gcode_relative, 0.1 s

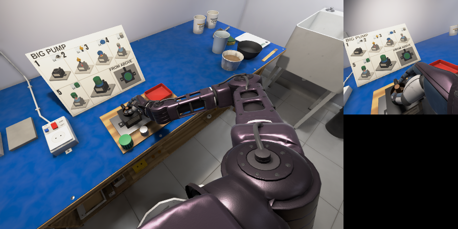R 537 -133 103, 48 67 -57, 81 -58 0, 17, tips 13 19 105, 13 60 105, 6 37 63, -8 34 56, -18 33 50. Base. Camera 110 -47 580, 48 -36 -80, -60 -80 0

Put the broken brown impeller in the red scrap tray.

G91 G1 X0.0 Y0.0 Z0.0 A0.0 B0.0 C0.0 S16.9
M100 (thumb) 0.1 1.2 0.4
